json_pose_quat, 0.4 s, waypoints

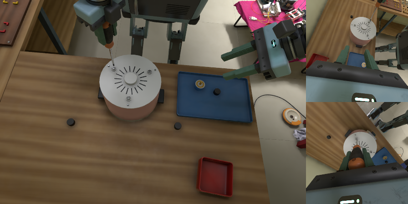R 347 -150 302, 0 0 -100, -83 55 0, 33. L 425 165 323, 1 -71 -71, -100 -1 0, 46. Base. Camera 718 -31 730, -40 4 -92, -7 100 7
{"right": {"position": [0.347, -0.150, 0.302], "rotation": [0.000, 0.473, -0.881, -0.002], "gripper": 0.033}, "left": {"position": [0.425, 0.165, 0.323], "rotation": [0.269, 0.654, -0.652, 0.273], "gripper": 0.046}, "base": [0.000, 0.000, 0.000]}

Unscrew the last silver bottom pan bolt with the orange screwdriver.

{"right": {"position": [0.347, -0.132, 0.303], "rotation": [0.001, 0.114, -0.993, -0.002], "gripper": 0.000}, "left": {"rotation": [0.269, 0.654, -0.653, 0.273]}}
